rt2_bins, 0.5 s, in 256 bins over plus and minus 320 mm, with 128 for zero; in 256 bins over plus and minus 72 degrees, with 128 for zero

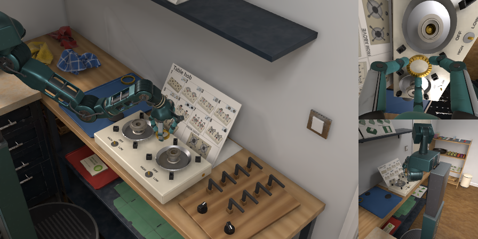R 454 -426 152, 0 1 -100, -94 33 0, 52, tips 0 -32 152, 31 18 152, -31 18 153. Base. Camera -404 -1516 1343, 51 59 -63, 76 -66 0

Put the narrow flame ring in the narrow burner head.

0 123 101 124 128 129 120 191 128 128 128 128 128 128 128 128 128 128 128 128
